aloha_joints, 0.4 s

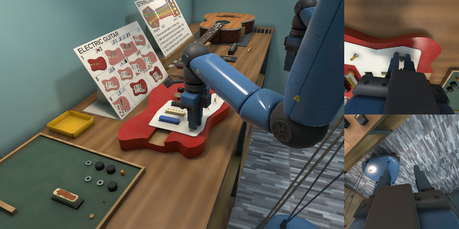R joints 32 -4 116 0 -112 -29, 355 -386 114, 1 0 -100, -5 -100 0, 60. L joints -12 0 103 0 -103 -157, 428 139 65, 0 0 -100, -18 98 0, 17. Torso joints 771. Base. Camera 8 630 529, 61 -57 -55, -70 -71 -4
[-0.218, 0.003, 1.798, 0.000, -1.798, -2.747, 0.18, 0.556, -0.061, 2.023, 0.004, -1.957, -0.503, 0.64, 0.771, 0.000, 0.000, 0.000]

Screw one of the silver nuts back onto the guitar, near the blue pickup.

[-0.217, 0.005, 1.797, 0.000, -1.800, -2.915, 0.31, 0.555, -0.061, 2.023, 0.003, -1.957, -0.502, 0.64, 0.771, 0.000, 0.000, 0.000]
